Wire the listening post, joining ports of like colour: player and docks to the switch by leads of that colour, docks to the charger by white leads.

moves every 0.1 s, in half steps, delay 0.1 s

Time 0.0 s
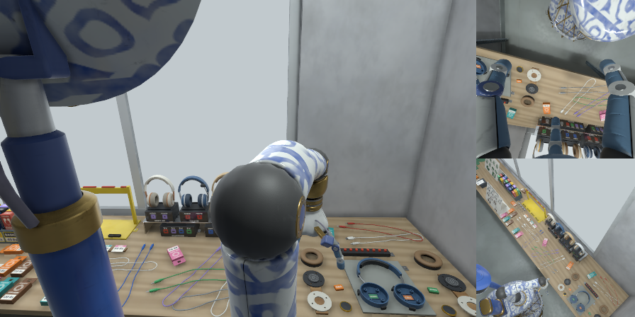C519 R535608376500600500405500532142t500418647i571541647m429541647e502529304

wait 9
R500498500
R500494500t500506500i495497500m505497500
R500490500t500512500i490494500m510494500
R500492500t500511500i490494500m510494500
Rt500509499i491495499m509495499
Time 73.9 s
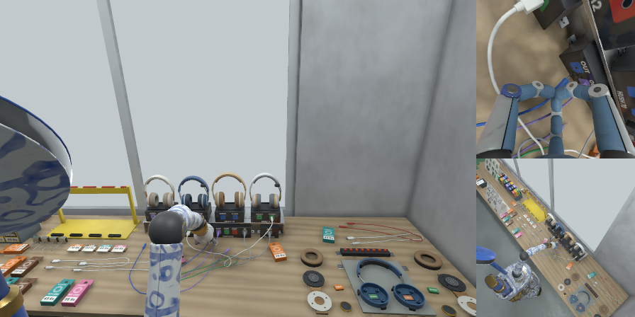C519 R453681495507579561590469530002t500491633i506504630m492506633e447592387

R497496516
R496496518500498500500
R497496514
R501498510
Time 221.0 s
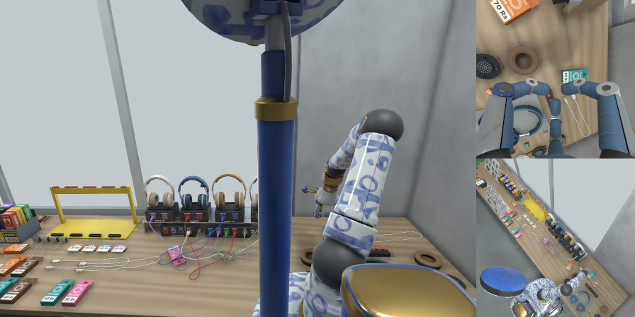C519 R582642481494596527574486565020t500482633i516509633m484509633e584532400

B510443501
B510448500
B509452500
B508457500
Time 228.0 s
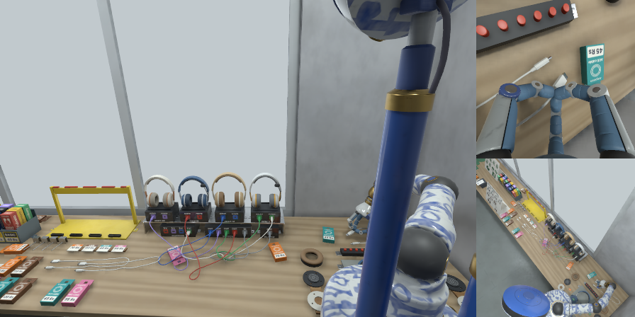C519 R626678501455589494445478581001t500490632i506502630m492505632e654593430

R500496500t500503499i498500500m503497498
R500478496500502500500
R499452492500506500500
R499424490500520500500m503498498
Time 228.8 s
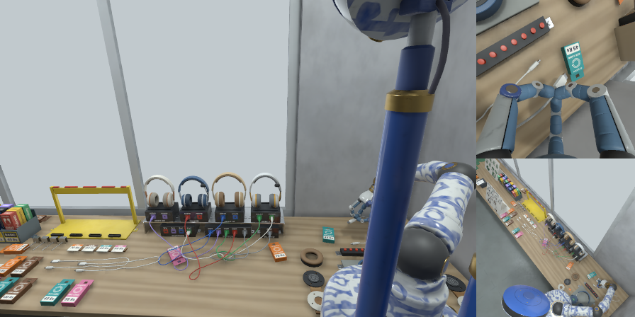C519 R626657499455589506466477591001t500490632i505503631m492505632e659576420

R502380500502574504500t500505497i496498497
R502386502502576504500i495498497
R500390502502576502500
R500396504500576502500
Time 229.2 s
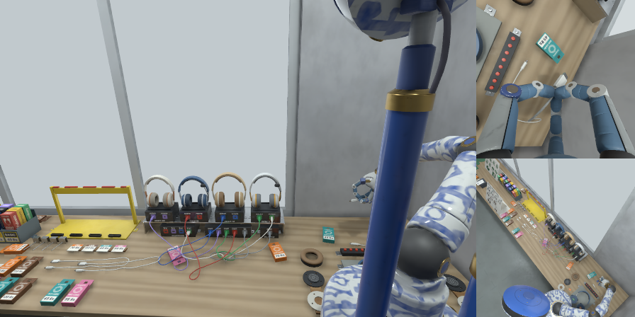C519 R626633499463588529517476596001t500490632i505503631m492505633e655551406

R500398504502578502500
R498402502502576502500e404416460
R498404502502576500500
R498408502502576500500
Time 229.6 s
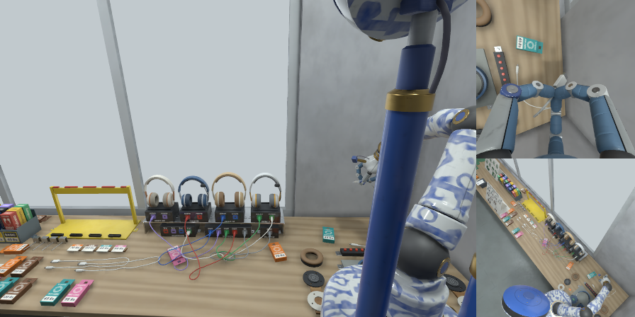C519 R627612500483587545565476572001t500490632i505503631m492505633e637530396

R496406504504574500500
R496396502516554501500
R500384500530532497500
R504380496540514495500i496498498
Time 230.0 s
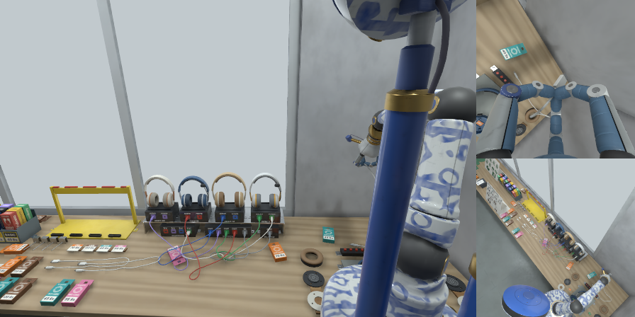C519 R626592501506585553591474532001t500490632i505503631m492505633e616520390

R500374496544504492500t500503498i497499499m505496497
R500376498544500492500t500504498i496498498m505496496
R502376498543500490500t500505497i496498497m506496495
R502376498543500490500i495498497m507495495
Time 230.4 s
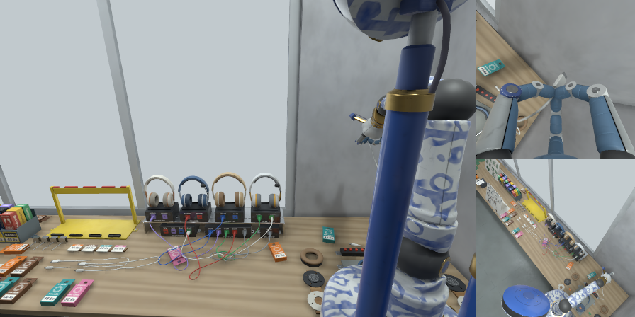C519 R626567501513566574591463517001t500490633i505503631m492505633e601515376

R502376498542500493500
R502378500538500495500
R502378502534500493500
R502378502532500493500
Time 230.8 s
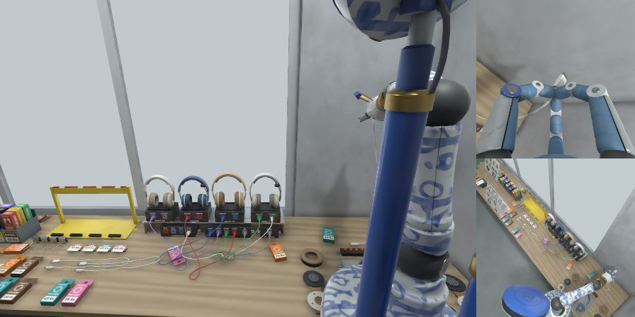C519 R627540501516541590589455505000t500490633i505503631m493505633e590515368

R500378500528500496500
R502376500520500496500
R502380500510500497500
R502390502506502499500
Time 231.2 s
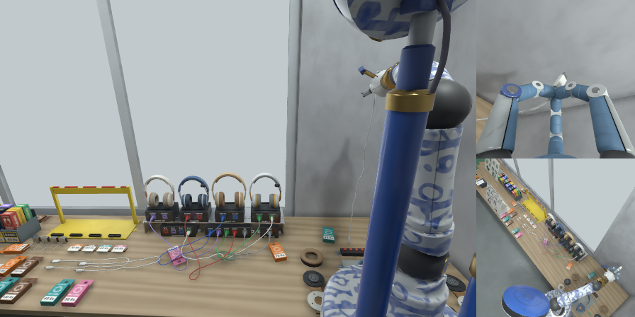C519 R627514501517523596587451496000t500490633i505503631m493505633e589515366

R502398500
R504402500
R508406499500502500500
R512418497
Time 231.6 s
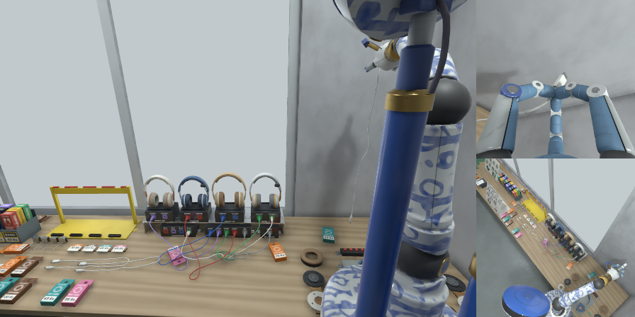C519 R627492501518521596587451494000t500490633i505503631m493505633e594515372

R514432497
R514448495502502500500
R514464497
R508482497
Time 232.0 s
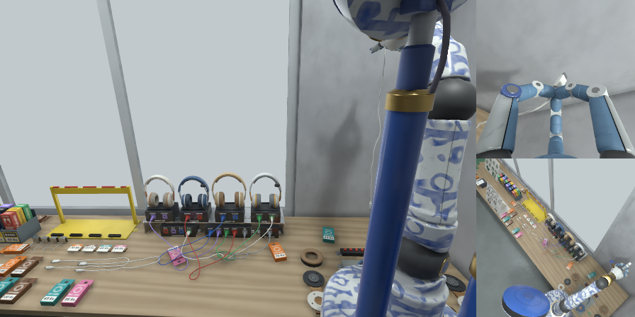C519 R630477500519521596587451493000t500490633i505503631m493505633e604515379

hold
R500498500
hold
hold
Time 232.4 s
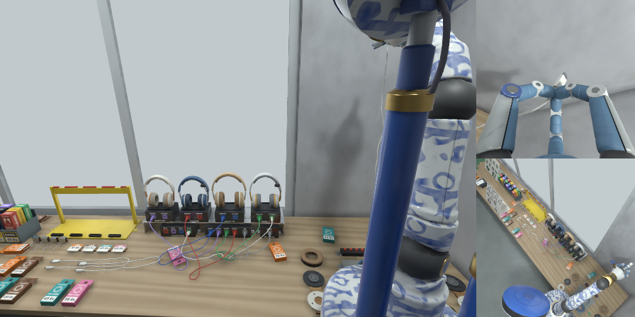C519 R631475499520521596587451493000t500490633i505503631m493505633e606516380

hold
hold
B500501500
B499503500
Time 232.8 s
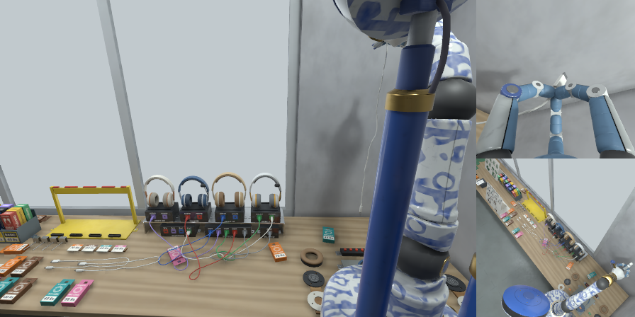C519 R631475499520521596587451493000t500490633i505503631m493505633e606516380

B498507500
B496511500
B495515500
B494518500
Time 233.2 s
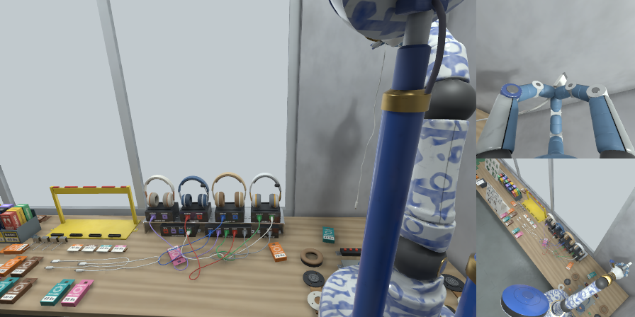C519 R628475499520521596587451493000t500490633i505503631m493505633e603516380

Ri496498497m506496495 B494521500
Rt500504497i497498498m505496496 B493525500
B491528500
B490532499
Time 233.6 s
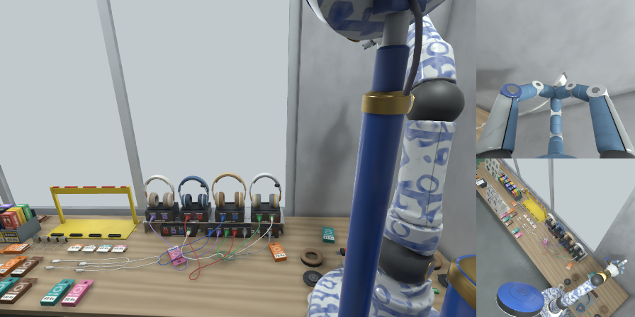C519 R620475497520521596587451493000t500490633i505503631m493505633e594516377

B489534499
B489537500
B488539500
B487542500
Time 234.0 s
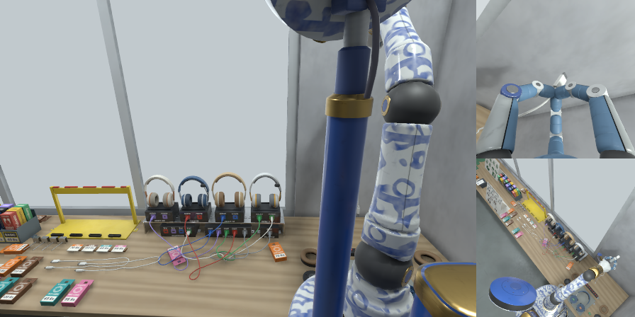C519 R605475493520521596587451493000t500490633i505503631m493505633e580516374

B486543500
B486545500
B486546499
B485548499
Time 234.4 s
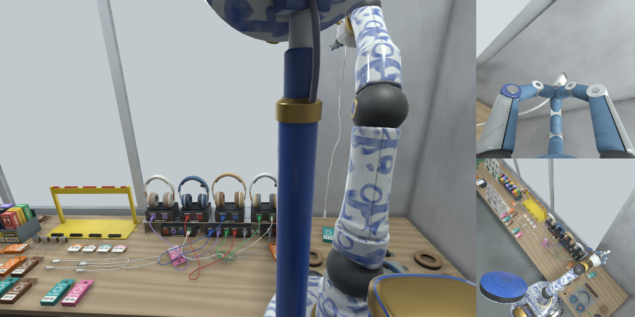C519 R587475488520521596587451492000t500490633i505502631m493505633e562516369

B485549500
B484550500
B484550500
B484550500
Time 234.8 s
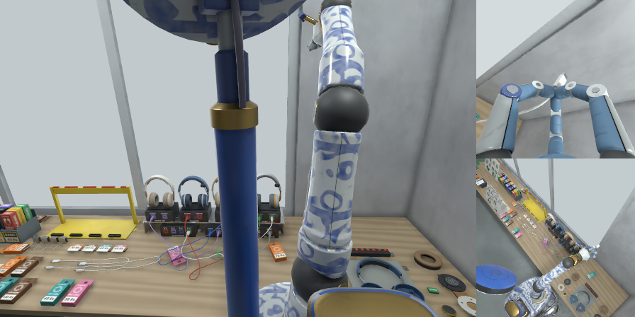C519 R564475482520521596587451492000t500490633i505502631m493505633e536516362

B485549500
B485550499
B485549499
B485547500
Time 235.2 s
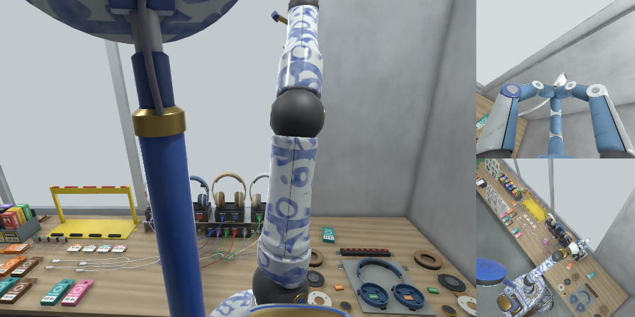C519 R546475478520521596587451492000t500490633i505502631m493505633e520516359

B486545500
B487544500
B487542499
B487540500
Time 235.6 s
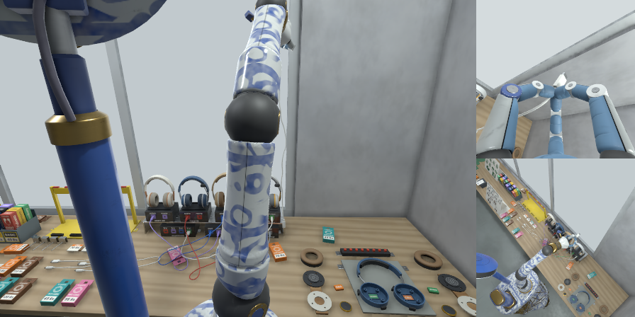C519 R527475473520521596587451492000t500490633i505502631m493505633e501516354

B488538500
B489536500
B490533499
B491529500
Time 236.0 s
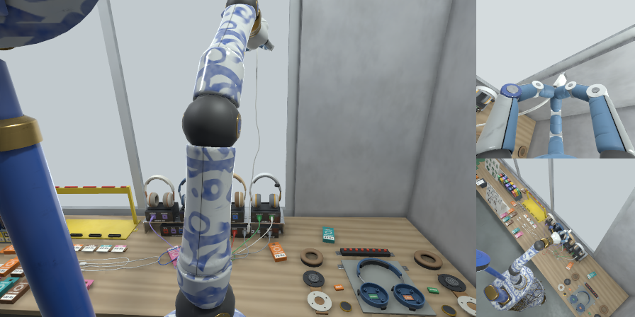C519 R508475468520521596587451492000t500490633i505502631m493505633e481516349

B492526500
B493523500
B494519500
B495515500
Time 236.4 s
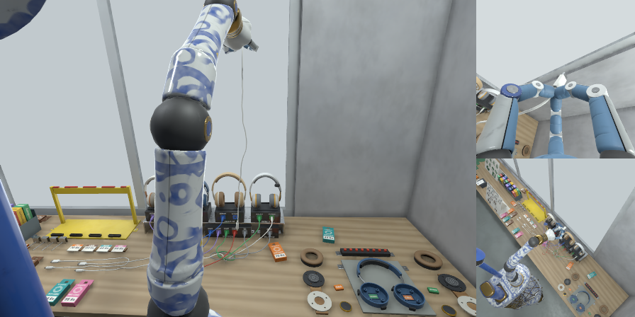C519 R499475466520521596587451492000t500490633i505502631m493505633e473516347

B496512500
B497508500
B499505500
hold
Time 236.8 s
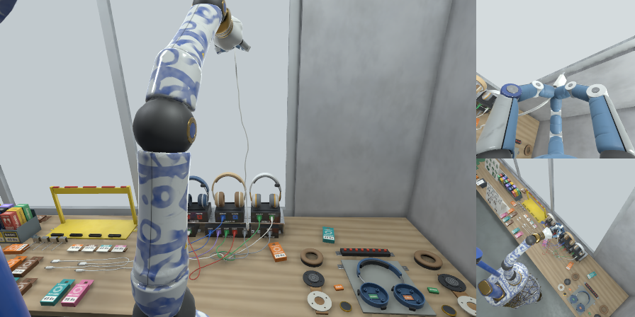C519 R493475464520521596587451492000t500490633i505502631m493505633e468516345

hold
hold
hold
hold
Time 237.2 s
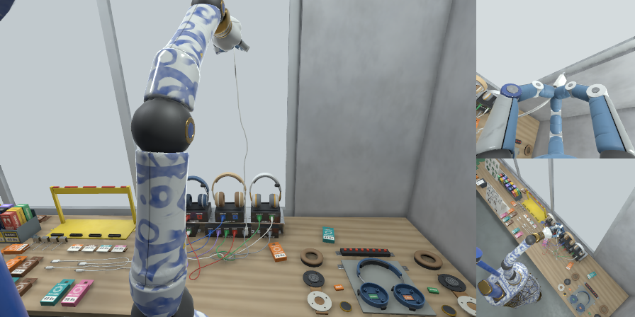C519 R493475464520521596587451492000t500490633i505502631m493505633e468516346

hold
hold
hold
hold
